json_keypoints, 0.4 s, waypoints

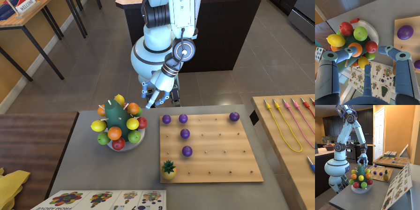R 318 -133 926, 8 -57 -82, 86 45 -22, 59, tips 0 -37 146, 33 19 147, -32 19 147. Base. Camera 721 -166 1426, -60 10 -80, 25 97 -7
{"arm": {"points": [308.3, -65.0, 1024.8, 284.4, -150.6, 935.1, 352.4, -115.1, 917.6], "thumb": [0.0, -37.2, 146.4], "index": [32.5, 18.8, 146.6], "middle": [-32.1, 18.9, 146.5]}, "base": [0.0, 0.0, 0.000]}

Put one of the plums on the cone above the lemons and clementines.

{"arm": {"points": [337.2, 45.8, 988.4, 316.3, 0.5, 872.4, 389.3, 30.1, 874.4], "thumb": [0.0, -37.6, 146.3], "index": [32.8, 18.7, 146.5], "middle": [-31.9, 18.9, 146.5]}, "base": [0.0, 0.1, 0.000]}
